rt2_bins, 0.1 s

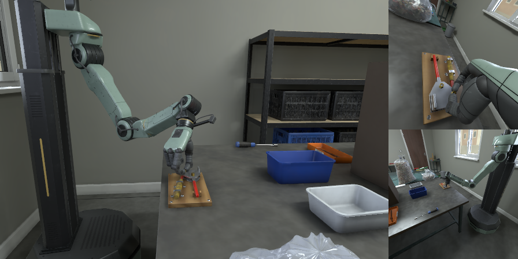R 458 -501 29, 10 -10 -99, -68 -73 1, 0, tips 23 42 129, 25 68 130, 8 54 76, -13 52 68. Base. Camera 316 -1266 361, 22 95 -22, 97 -22 1

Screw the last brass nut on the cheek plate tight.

0 128 127 128 124 132 157 255 128 128 128 128 128 128 128 128 128 128 128 128 128 128 128
